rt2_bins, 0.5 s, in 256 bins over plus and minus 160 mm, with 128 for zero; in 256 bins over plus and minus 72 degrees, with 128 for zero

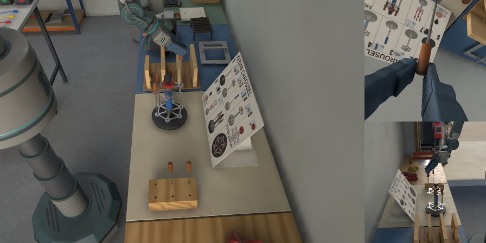R 671 -108 358, 69 -12 -72, 20 98 2, 14. Base. Camera 281 -894 944, 29 59 -75, 90 -44 1

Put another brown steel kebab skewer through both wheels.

0 128 128 69 129 128 128 254 128 128 128
